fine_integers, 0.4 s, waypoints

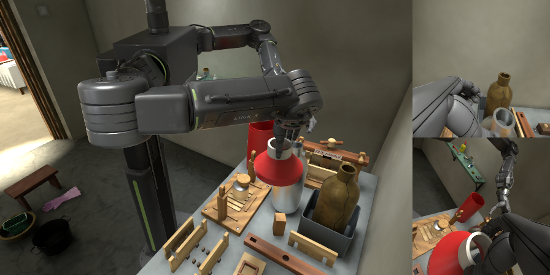R 450 -241 413, 0 0 -100, -1 100 0, 51, tips 12 7 105, 18 71 105, 3 72 105, -11 66 102, -24 68 92. L 513 -6 328, -1 -72 -69, -100 2 0, 60, tips 13 -3 104, 18 -76 105, 3 -76 106, -11 -76 102, -23 -78 91. Base. Camera 426 -746 769, -25 79 -56, 96 27 -5
44954,-24080,41293,-192,31415,-44,5127,1211,743,10500,1778,7080,10525,337,7182,10479,-1052,6577,10160,-2360,6790,9208,51311,-592,32810,17284,-17563,7359,6013,1282,-312,10425,1761,-7564,10534,287,-7604,10555,-1074,-7553,10199,-2343,-7770,9063,0,0,0

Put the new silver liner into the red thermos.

44990,-24097,41300,-193,31422,-25,3625,1348,2832,10287,1695,5798,10355,281,6700,10422,-1062,6409,10206,-2359,6794,9206,51182,-4164,29374,17284,-17559,7360,6030,1288,-311,10422,1756,-7617,10532,292,-7636,10555,-1070,-7569,10199,-2332,-7770,9063,8,-10,-2
